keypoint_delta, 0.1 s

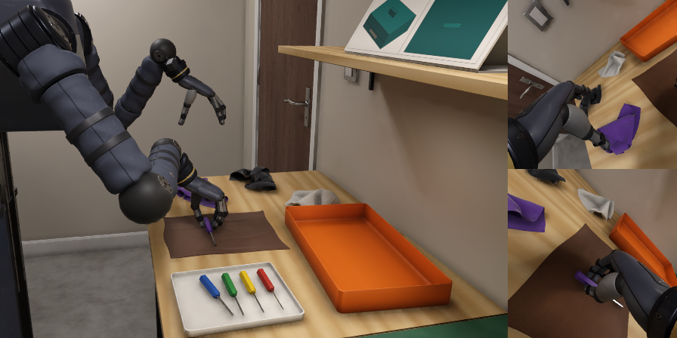R -108 500 1192, 0 100 0, 95 0 30, 12, tips 15 33 124, 21 61 125, 4 60 125, -12 57 121, -27 56 109. L -146 280 1425, 0 100 0, -98 0 -20, 96, tips 15 12 123, 21 -106 124, 4 -106 125, -13 -107 122, -28 -104 102. Base. Camera 520, 1 28 96, 100 -2 0

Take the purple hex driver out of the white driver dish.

R500500500504500501496500499t501499500i500501500m500501500r500500500l500501500 B500500500
